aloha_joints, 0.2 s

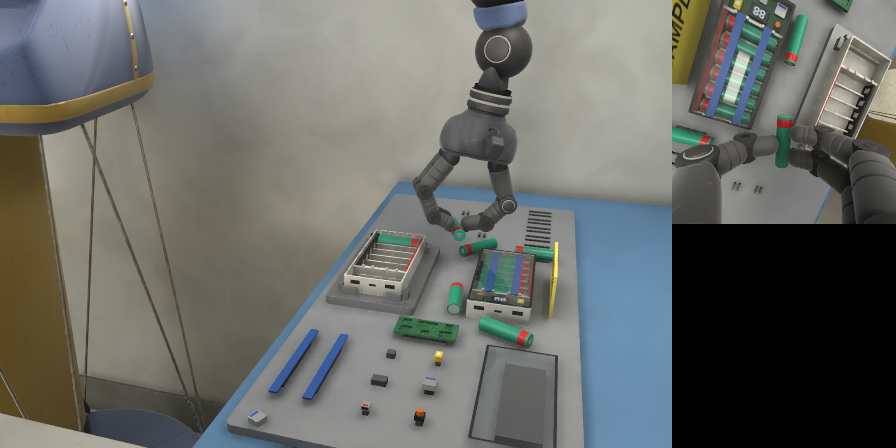R joints 104 18 -126 94 -65 20 -28, 744 -94 68, -19 -8 -98, -96 -18 20, 11, tips 0 -18 159, 15 15 160, -15 15 160. Torso joints 729. Base. Camera 739 -1048 433, -17 92 -36, 98 18 0
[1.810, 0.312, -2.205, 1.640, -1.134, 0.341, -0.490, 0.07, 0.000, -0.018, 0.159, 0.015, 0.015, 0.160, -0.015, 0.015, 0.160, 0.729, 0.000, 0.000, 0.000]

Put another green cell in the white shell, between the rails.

[1.850, 0.296, -2.269, 1.714, -1.151, 0.315, -0.785, 0.00, 0.000, -0.015, 0.156, 0.015, 0.013, 0.158, -0.015, 0.012, 0.158, 0.729, 0.000, 0.000, 0.001]
